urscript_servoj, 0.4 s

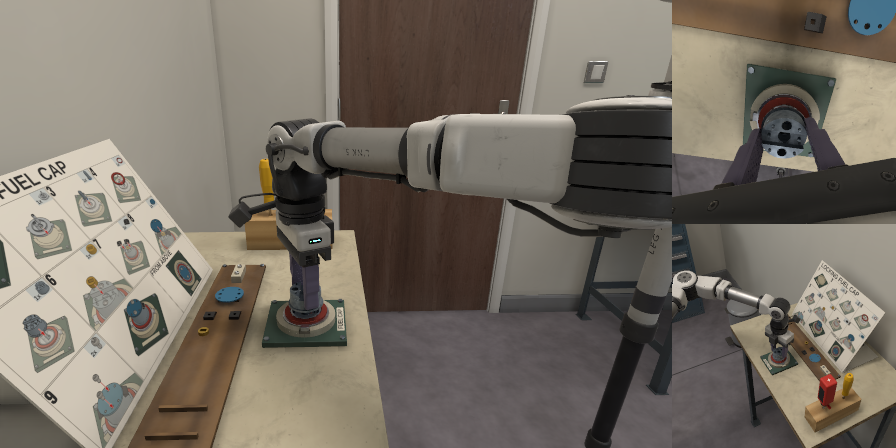R joints -51 101 95 97 80 85 -72, 765 30 61, -1 1 -100, 45 -89 -1, 48. Torso joints 622. Camera 681 565 385, 6 -93 -37, -100 -6 -1
servoj([-0.8985, 1.7544, 1.6525, 1.6961, 1.3972, 1.4814, -1.2507])
rq_move(145)
set_torso([0.622])

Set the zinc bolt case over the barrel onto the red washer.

servoj([-0.8973, 1.7451, 1.6645, 1.6975, 1.4084, 1.4706, -1.2523])
rq_move(163)
